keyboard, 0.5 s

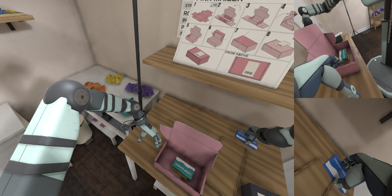R 509 538 285, 0 100 1, 62 -1 78, 46, tips 13 13 104, 17 72 105, 3 71 106, -10 67 101. L 6 550 266, -10 94 -33, -96 -1 27, 81, tips 13 11 103, 17 -89 104, 3 -89 105, -11 -90 102. Base. Head 0 42. Camera 1457, 0 67 74, 100 0 0

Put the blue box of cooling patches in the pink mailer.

R> x15 L> a2 w2 B -2 2 -0.5
